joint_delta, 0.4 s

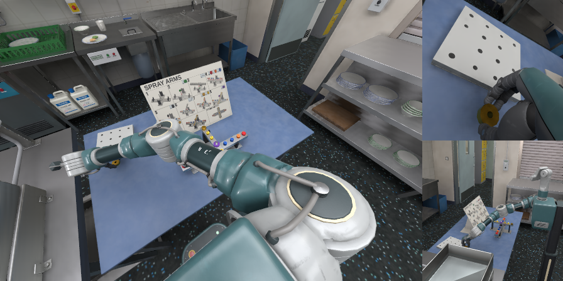R joints 70 -12 -98 49 -141 77 -81, 627 159 38, 0 -1 -100, 91 -42 1, 25, tips 16 26 124, 24 66 125, 6 67 125, -10 40 60, -21 40 54. Torso joints 796. Base. Head -35 54. Camera 115 -41 647, 48 -33 -81, -57 -82 0

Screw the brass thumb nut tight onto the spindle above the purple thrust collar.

R523636516732502606580485t501516496i499492498m501492497r500501497l500501498 B500500500
